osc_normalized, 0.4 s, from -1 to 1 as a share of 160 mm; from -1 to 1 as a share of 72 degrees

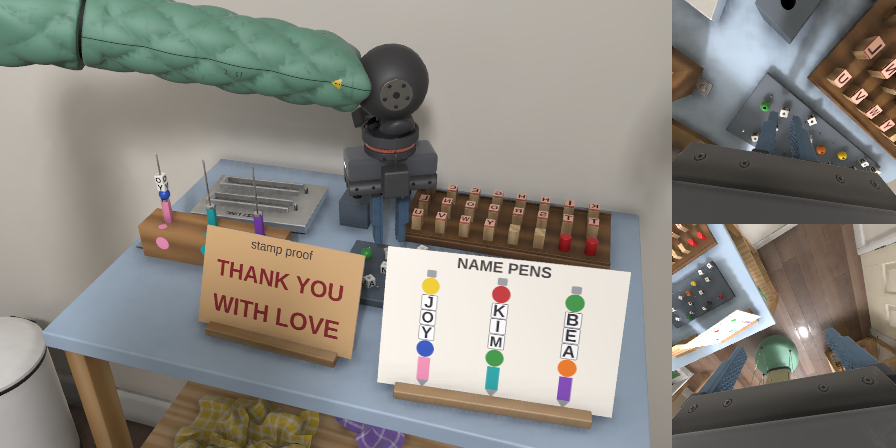R 718 -257 327, 0 0 -100, 0 -100 0, 110. L 829 168 53, -1 0 -100, 63 -78 0, 19. Camera 154 -184 553, 71 46 -54, 52 -85 -3

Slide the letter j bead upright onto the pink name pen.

[-0.008, -0.001, 0.005, 0.000, 0.000, 0.000, -1.00, -0.004, -0.011, -0.011, 0.003, 0.000, 0.004, 0.65]
